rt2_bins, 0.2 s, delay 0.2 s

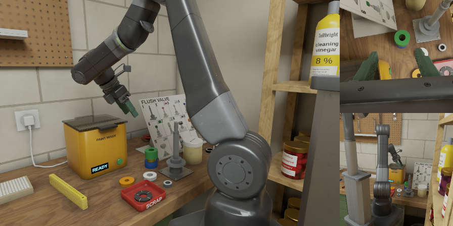R 528 127 245, 13 -54 -83, -97 -24 0, 64. Base. Camera -262 316 417, 89 -40 -21, -41 -91 0

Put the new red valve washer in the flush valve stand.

0 168 127 136 138 130 129 106 128 128 128
